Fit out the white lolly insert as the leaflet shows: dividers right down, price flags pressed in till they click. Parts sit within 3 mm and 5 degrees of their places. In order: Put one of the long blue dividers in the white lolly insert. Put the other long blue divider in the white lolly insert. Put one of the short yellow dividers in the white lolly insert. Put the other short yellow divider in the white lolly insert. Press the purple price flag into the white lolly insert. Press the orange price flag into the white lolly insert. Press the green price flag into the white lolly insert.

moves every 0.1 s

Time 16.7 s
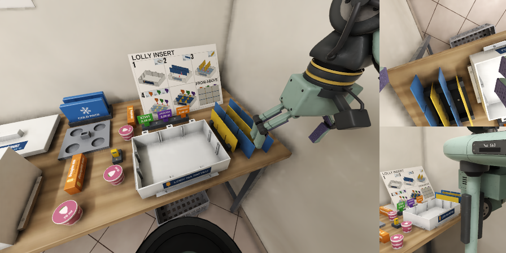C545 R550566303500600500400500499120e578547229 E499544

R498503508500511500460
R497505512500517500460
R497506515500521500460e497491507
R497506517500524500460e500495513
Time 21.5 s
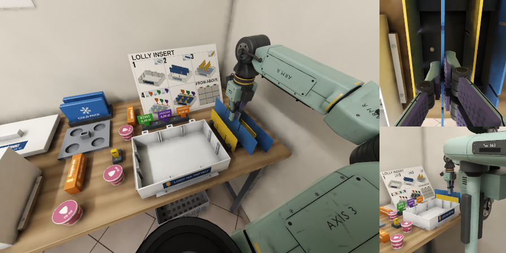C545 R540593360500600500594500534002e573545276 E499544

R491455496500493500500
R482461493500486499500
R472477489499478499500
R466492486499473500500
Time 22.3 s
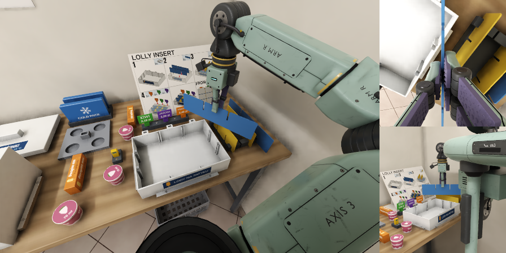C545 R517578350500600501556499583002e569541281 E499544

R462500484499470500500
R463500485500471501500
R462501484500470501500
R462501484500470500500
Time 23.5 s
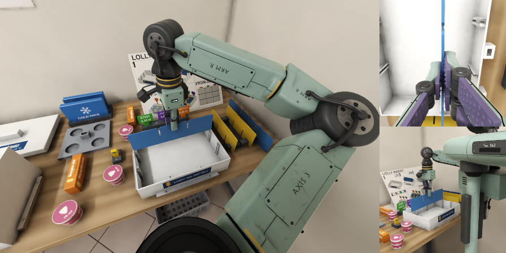C545 R483585336500600500465500594002e562549299 E499544

hold
hold
R500502500
R500504501
R500506501500500501500
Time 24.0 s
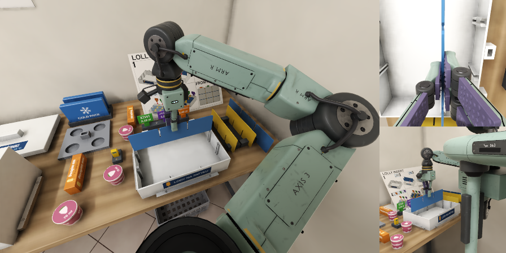C545 R483585336500600500466500594002e562549299 E499544

R500507500
R500509499
R500512500
R500515500
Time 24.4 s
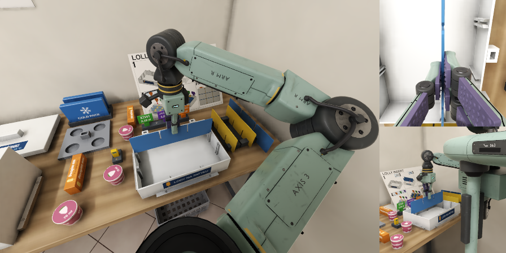C545 R483589336499600500466500594002e563551299 E499544

R500518500
R500519500
R500518500
R500515500
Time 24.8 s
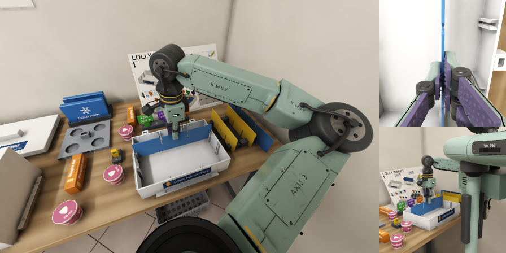C545 R483597336499600500466500594002e564555299 E499544

R500513500
R500510500
R500507500
R500503500
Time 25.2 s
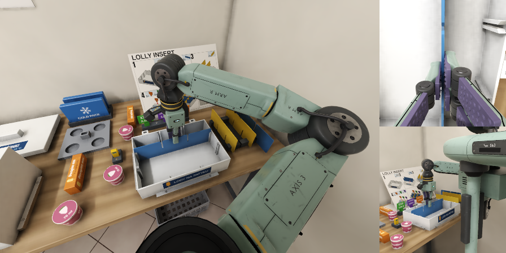C545 R483602336499600500466500594002e565557299 E499544

hold
hold
R500501500499500500518
hold
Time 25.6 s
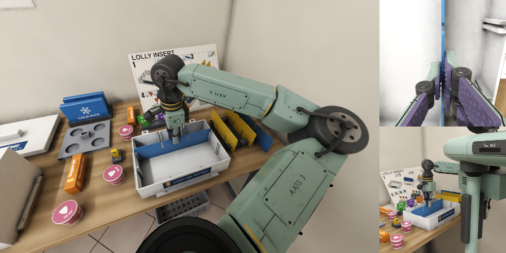C545 R483602336500600500466500594005e564557300 E499544

hold
hold
hold
hold
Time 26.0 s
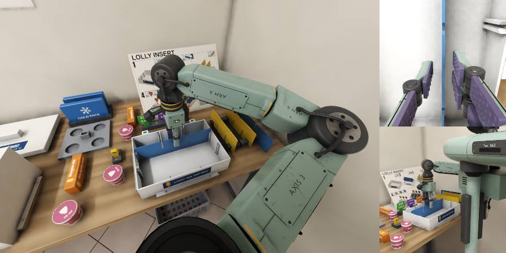C545 R483602336499600499466500594024e564557300 E499544

R500494500
R500484500
R505477502500503500500
R514474505500508500500
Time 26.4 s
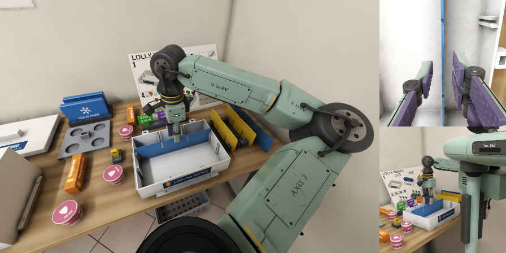C545 R485595337499600500469500595024e564555299 E499544

R527478511500516500500
R540488516500524500500
R547497519500528500500
R549500520500529500500
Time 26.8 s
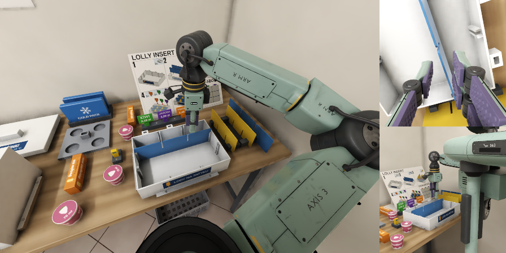C545 R499590342499600500497500600024e569552290 E499544

R549499520500529499500
R549499520500529499500
R550499521500530499500
R550500520500530499500
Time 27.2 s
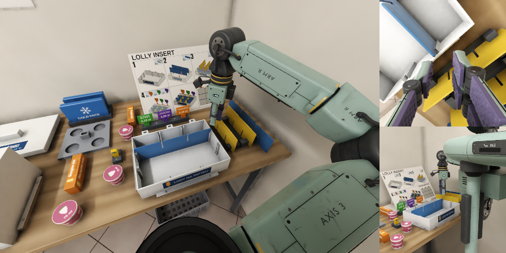C545 R519590351499600500539501592024e573551282 E499544

R550499520500530499500
R550499520500530499500
R548499520500529499500
R547499520501529499500
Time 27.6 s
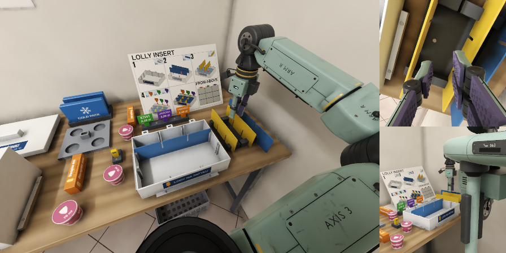C545 R543590360499600499578501563024e574550278 E499544

R543499518501526499500
R537501516500522499500
R528504513500517500500
R518509508501511499500
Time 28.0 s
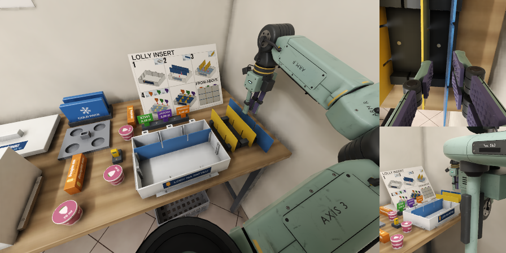C545 R556590366499600499592501539024e574550280 E499544

R510509504501506499500
hold
hold
R499500500
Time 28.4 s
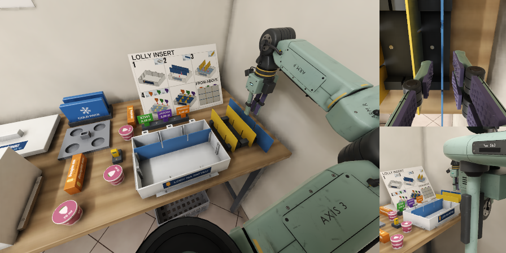C545 R559593367500600500594500534024e574551280 E499544

hold
R500503500
R500509500
R500514500
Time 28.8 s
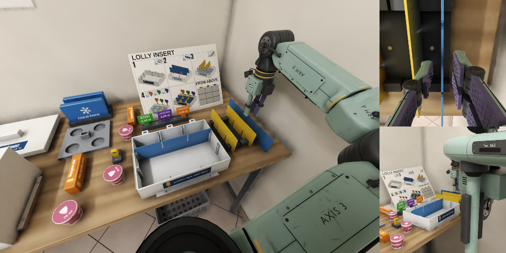C545 R559595367500600500594500534024e574551280 E499544

R500518500
R500517500500500500476
R500513500
R499508500
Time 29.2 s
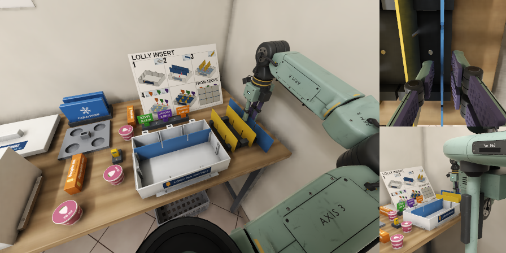C545 R559601367500600500594500534017e576554279 E499544

hold
hold
hold
hold
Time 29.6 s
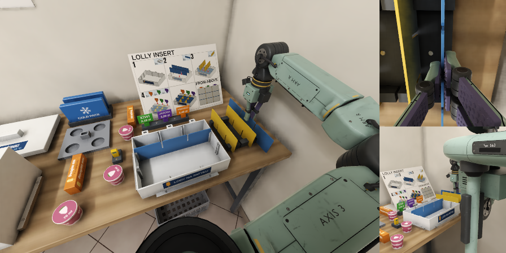C545 R558602367500600500594500534002e576555279 E499544

hold
hold
R500489500
R500477500
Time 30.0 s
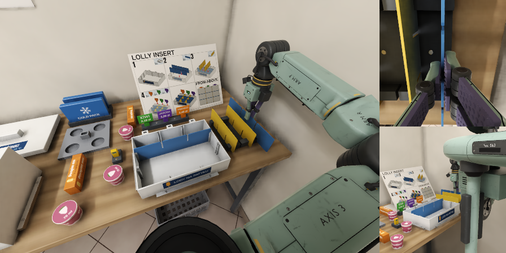C545 R558600366500600500594500534002e575554279 E499544

R500463500
R498455499500499500500
R490455493500493500500
R479462485500486500500
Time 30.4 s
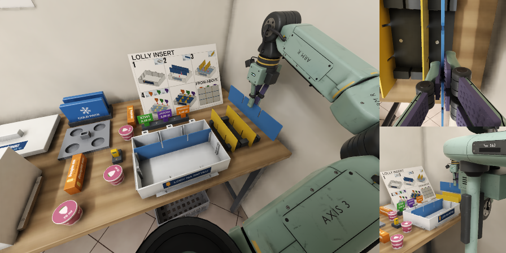C545 R556581365500600500591500541002e572546280 E499544

R466478477500479500500
R458492472499473500500
R454500469499470500500
R454501469499470500500
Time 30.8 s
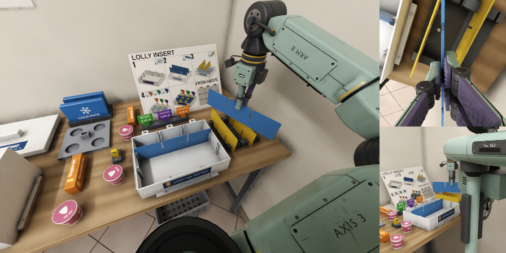C545 R538578353501600500570499572002e573544275 E499544

R453501468499469501500
R452501468499469501500
R454501469499470501500
R453501468499469501500
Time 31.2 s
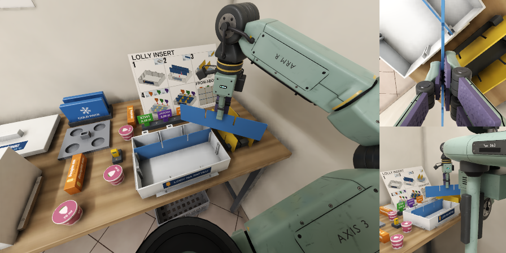C545 R519578340501600500532499595002e574546274 E499544

R452501468499469501500
R452501468500469501500
R453500469500469501500
R456501471499471500500
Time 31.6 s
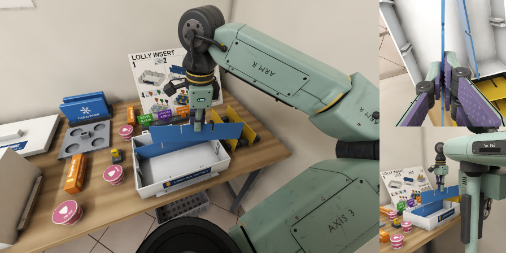C545 R500578327501600501489499599002e572547280 E499544

R461505474499475500500
R468510479499480501500e491501517
R481515488499488501500
R493517496
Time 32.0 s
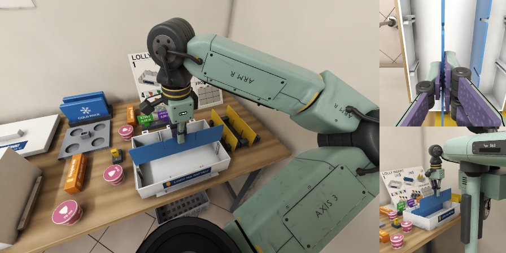C545 R489583320501600500465500594002e569547288 E499544

R499512500
hold
hold
hold
R500502501
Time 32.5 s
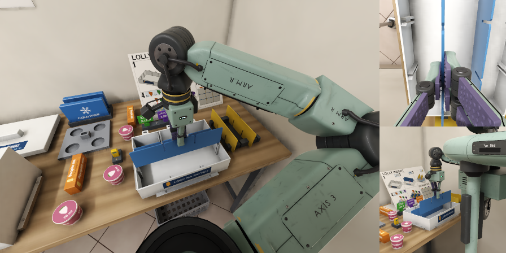C545 R489585320500600500466500594002e569549288 E499544

R500504501501500500500
R500506501
R500507500
R500510500
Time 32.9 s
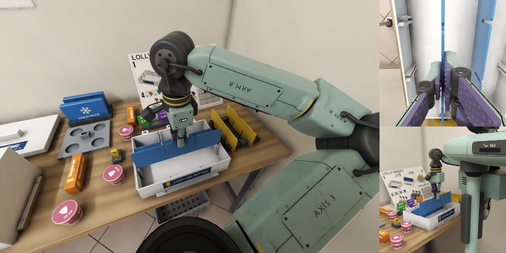C545 R489587320500600501466500594002e570550288 E499544

R500512500
R500515500
R500517500
R500518500
